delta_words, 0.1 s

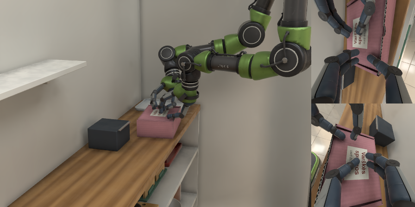R 9 446 1509, -46 61 -65, -86 -50 13, 14, tips 0 -17 146, 12 14 147, -12 14 147. L 37 444 1433, -58 72 38, 71 68 -18, 17, tips 0 18 145, 12 -17 146, -12 -17 147. Base. Camera 534, 0 28 96, 100 1 0

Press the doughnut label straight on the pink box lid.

R right 2 down 3 away 11 tipaway 0 open 5t500495502i500500500m500500500 L down 3 tipaway 0 open 9t500509502i500501500m500500499 B500500500
